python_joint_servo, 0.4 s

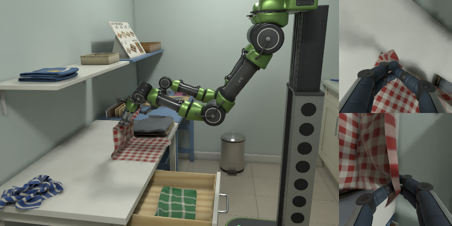R joints -6 23 87 6 -84 -13, 761 -108 991, 86 31 -41, 38 14 91, 0, tips 0 -2 145, 12 4 147, -12 4 147. L joints -4 27 83 36 -63 108, 763 122 991, 50 0 -86, 40 -89 23, 0, tips 0 3 145, 12 -3 147, -12 -4 147. Torso joints 658. Base. Camera 210 1484 1451, 21 -94 -28, -98 -21 -3
right.servo_j([-0.107, 0.398, 1.519, 0.099, -1.472, -0.225])
right.gripper.move(0.000)
right.move_thumb(0.000, -0.002, 0.145)
right.move_index(0.012, 0.004, 0.147)
right.move_middle(-0.012, 0.004, 0.147)
left.servo_j([-0.066, 0.478, 1.451, 0.636, -1.095, 1.892])
left.gripper.move(0.000)
left.move_thumb(0.000, 0.003, 0.145)
left.move_index(0.012, -0.003, 0.147)
left.move_middle(-0.012, -0.004, 0.147)
torso.move(0.658)
base.move(0.000, 0.000, 0.000)

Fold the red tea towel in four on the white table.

right.servo_j([-0.111, 0.292, 1.587, 0.098, -1.435, -0.224])
right.move_thumb(0.000, 0.023, 0.129)
right.move_index(0.012, -0.016, 0.136)
right.move_middle(-0.012, -0.018, 0.135)
left.servo_j([-0.071, 0.420, 1.491, 0.619, -1.144, 1.939])
left.move_thumb(0.000, -0.022, 0.128)
left.move_index(0.012, 0.017, 0.135)
left.move_middle(-0.012, 0.016, 0.136)
